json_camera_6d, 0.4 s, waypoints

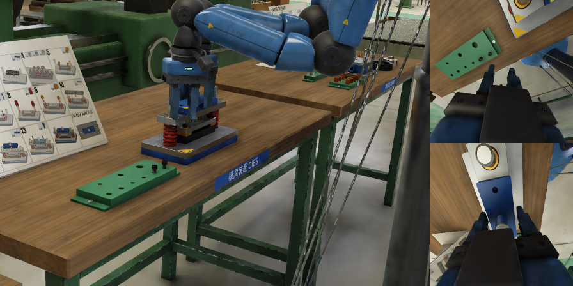R -51 -112 1662, -6 95 31, 87 21 -45, 65. L -72 -68 1445, -7 95 31, 94 -5 34, 31. Base. Camera 529, 7 -95 -30
{"right": {"position": [-0.051, -0.112, 1.662], "rotation": [0.495, -0.236, 0.836, 0.867, 0.205, -0.455], "gripper": 0.065}, "left": {"position": [-0.072, -0.068, 1.445], "rotation": [-0.342, -0.309, 0.887, 0.937, -0.047, 0.345], "gripper": 0.031}, "base": [0.000, 0.000, 0.000]}

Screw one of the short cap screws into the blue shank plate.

{"right": {"position": [-0.048, -0.156, 1.669], "rotation": [0.360, -0.262, 0.895, 0.931, 0.170, -0.324], "gripper": 0.065}, "left": {"position": [-0.088, -0.055, 1.433], "rotation": [-0.759, -0.246, 0.603, 0.648, -0.194, 0.737], "gripper": 0.025}, "base": [0.000, 0.000, -0.001]}
